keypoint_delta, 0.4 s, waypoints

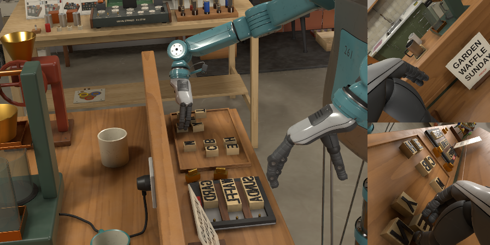R -44 821 1657, -13 99 -1, 11 1 -99, 27, tips 15 26 124, 21 68 125, 4 68 125. L 186 541 867, 0 100 0, 100 0 2, 96, tips 15 12 123, 21 -106 124, 4 -106 125. Base. Camera 853, -2 44 90, 100 5 0

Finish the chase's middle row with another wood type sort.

R500500501501500490500499506t500503500i500495500m500495500 L500500500 B500500500
